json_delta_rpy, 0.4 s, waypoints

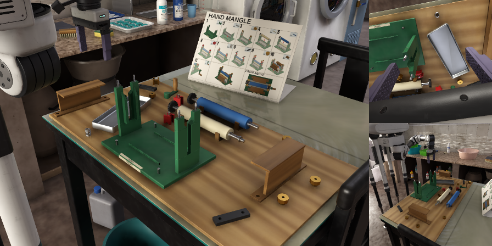R 500 192 285, -1 0 -100, -7 100 0, 106. Base. Camera 9 -705 609, 59 64 -49, 73 -68 0

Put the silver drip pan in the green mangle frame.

{"arm": {"position": {"x": 28.6, "y": 31.4, "z": -152.2}, "rotation": {"roll": 0.0, "pitch": -0.4, "yaw": 13.0}}, "base": {"forward": -0.2, "left": -0.2, "turn_left": 0.0}}
